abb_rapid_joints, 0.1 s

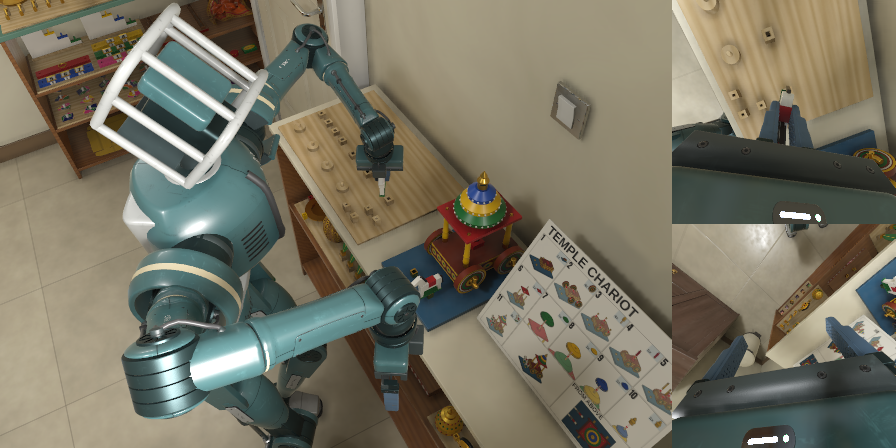R joints -22 135 28 113 -52 74 -143, 392 -277 345, 0 0 -100, 0 100 0, 110. L joints 84 75 -103 130 66 -92 -33, 325 361 134, 0 32 -95, 100 1 0, 14. Torso joints 447. Base. Camera 432 -731 1238, -14 64 -76, 99 11 -9
T_ROB_R: MoveAbsJ [-22.1,135.0,28.1,113.1,-51.8,73.8,-142.6], vmax, fine, tool0;
T_ROB_R: g_MoveTo 110.0;
T_ROB_L: MoveAbsJ [83.7,75.5,-103.0,129.5,66.0,-91.8,-32.6], vmax, fine, tool0;
T_ROB_L: g_MoveTo 14.3;
Set_torso [446.8];
Set_base [0.0,0.0,0.0];

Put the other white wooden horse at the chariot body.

T_ROB_R: MoveAbsJ [-21.8,135.0,28.2,112.9,-51.5,74.3,-142.7], vmax, fine, tool0;
T_ROB_L: MoveAbsJ [87.7,66.2,-105.1,130.5,66.8,-92.4,-36.9], vmax, fine, tool0;
T_ROB_L: g_MoveTo 7.3;
Set_torso [443.8];
Set_base [0.1,0.0,0.0];
